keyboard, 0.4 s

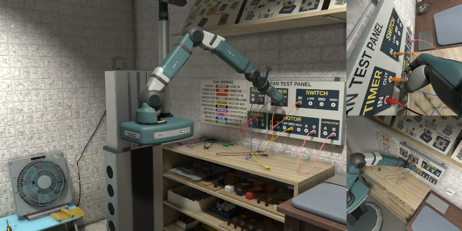R 556 152 1623, 47 44 77, 53 55 -64, 9, tips 15 30 124, 15 65 126, 6 44 74. Base. Camera 457, 0 14 99, 100 1 0

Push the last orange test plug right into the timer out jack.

> a2 f4 w1 x8 thumb 0 4 0 index 1 -5 1 middle 0 0 1
